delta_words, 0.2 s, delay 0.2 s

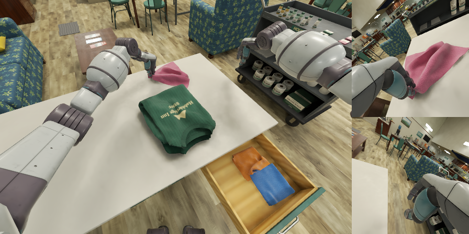R 391 490 766, 1 99 14, 6 -14 99, 31, tips 21 33 153, 30 83 155, 6 84 155. L -159 582 761, 0 100 1, -53 1 -85, 0, tips 20 -46 155, 31 -62 155, 6 -62 155. Base. Head 0 55. Camera 1426, 0 82 57, 100 0 0

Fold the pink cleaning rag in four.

R right 0 open 1t500500500i500500500m500500500 L left 15 down 2 near 7 tipnear 1 cw 5 tipright 1t503478493i498512495m500506497 B500500500 E500499
